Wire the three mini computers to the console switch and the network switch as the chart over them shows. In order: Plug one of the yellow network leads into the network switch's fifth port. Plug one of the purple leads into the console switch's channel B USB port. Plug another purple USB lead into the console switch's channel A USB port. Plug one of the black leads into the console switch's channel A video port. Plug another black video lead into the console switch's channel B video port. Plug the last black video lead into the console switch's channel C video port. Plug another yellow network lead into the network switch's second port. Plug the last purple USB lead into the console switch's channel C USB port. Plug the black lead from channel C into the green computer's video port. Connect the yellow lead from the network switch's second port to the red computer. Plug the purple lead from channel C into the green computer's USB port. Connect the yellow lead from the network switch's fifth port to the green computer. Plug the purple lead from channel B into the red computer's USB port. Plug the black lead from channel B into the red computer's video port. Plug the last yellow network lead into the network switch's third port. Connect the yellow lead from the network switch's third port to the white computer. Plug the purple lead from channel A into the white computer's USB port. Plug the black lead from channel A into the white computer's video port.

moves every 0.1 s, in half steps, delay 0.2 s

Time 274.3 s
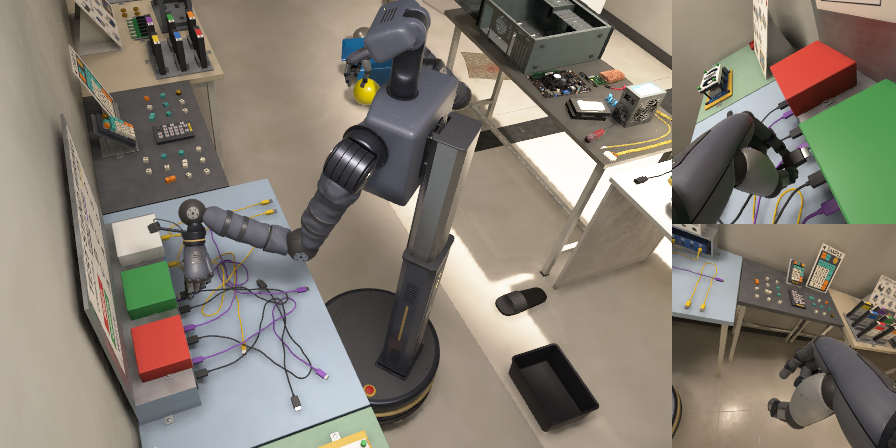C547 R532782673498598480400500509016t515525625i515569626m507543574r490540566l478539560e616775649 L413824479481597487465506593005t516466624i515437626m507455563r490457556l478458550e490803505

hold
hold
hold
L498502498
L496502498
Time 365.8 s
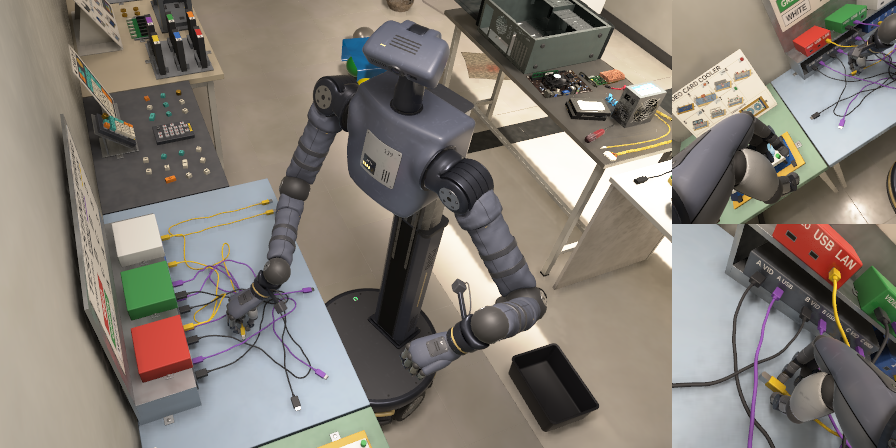C547 R449852467500600493406497467005t515533624i516561625m506544574r490540566l479539560e482802559 L555783405495598519597500525013t515473624i515433626m507456574r490459566l479461560e627782444

hold
hold
hold
hold
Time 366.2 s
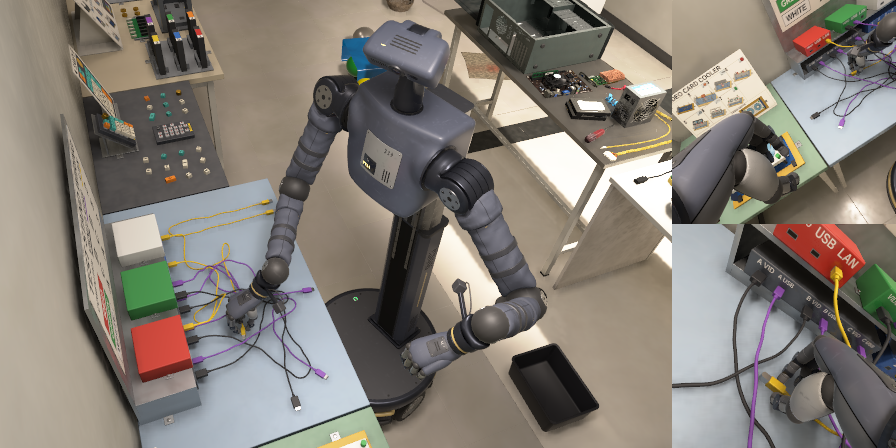C547 R449852467500600493405498467005t515533624i516561625m506544574r490540566l479539560e482802559 L555782405495598519597500525013t515473624i515433626m507456574r490459566l479461560e627782444

hold
Rt500498500i499502500
hold
Rt500498500
Ri500501500
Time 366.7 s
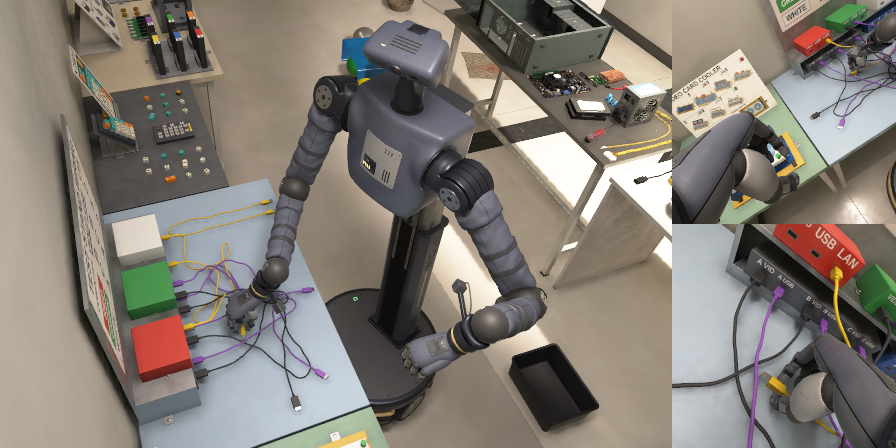C547 R449852467500600493405498467006t515532624i515562625m506544574r490540566l479539560e482802559 L555782405495598519597500525013t515473624i515433626m507456574r490459566l479461560e627782444

R500498500
R500492500
R500486500
R500484500
R504484502498500504500
